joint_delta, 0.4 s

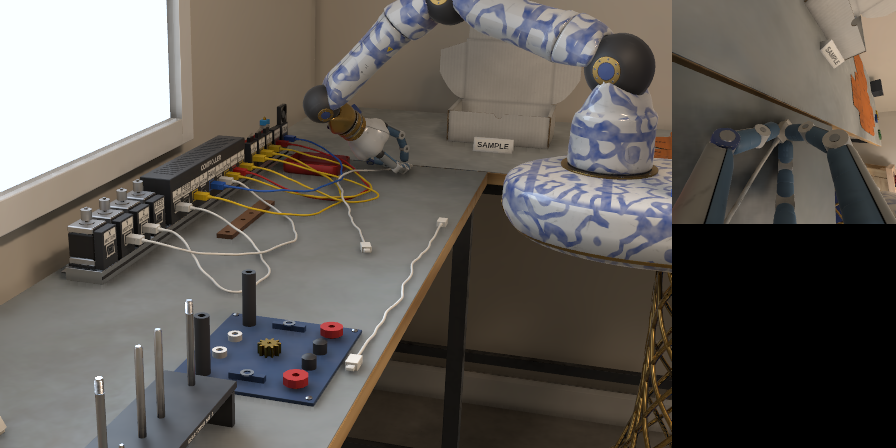R joints 23 68 15 71 118 -85 27, 481 -299 17, -51 -64 -57, -86 31 41, 11, tips 0 -15 145, 9 5 143, -13 10 145. Torso joints 584. Base. Camera 69 1689 527, 25 -92 -31, -96 -27 2

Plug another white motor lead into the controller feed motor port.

R502482503511504495493489t500505498i496498498m507491496 B500500500
